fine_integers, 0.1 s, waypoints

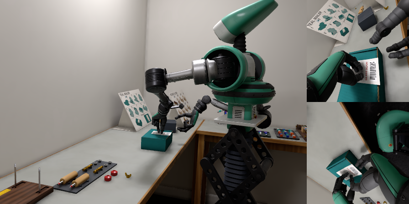R 378 -148 933, 81 52 -27, -23 -14 -96, 50, tips 15 15 124, 24 79 125, 6 79 125, -10 40 66, -21 39 60. L 457 -77 884, 2 -1 -100, -74 67 -2, 8, tips 17 -35 124, 24 -58 126, 6 -59 125, -10 -40 66, -21 -39 60. Base. Camera -357 1412 1292, 50 -85 -14, -86 -51 5
37848,-14822,93327,-16632,9161,-6922,4972,1513,1452,12427,2373,7902,12489,608,7945,12528,-965,3999,6568,-2101,3896,5960,45674,-7703,88438,-12619,28625,-226,801,1685,-3530,12447,2406,-5796,12554,621,-5867,12502,-992,-4020,6613,-2129,-3904,5997,0,0,0

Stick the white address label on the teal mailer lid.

37901,-14805,93352,-16712,9018,-6810,4967,1526,1546,12399,2344,7976,12465,611,7902,12492,-969,4010,6536,-2073,3896,5961,46254,-7249,88308,-12615,28555,-287,860,1514,-3520,12454,2367,-5825,12601,640,-5883,12511,-1007,-4021,6646,-2077,-3862,5943,6,16,7
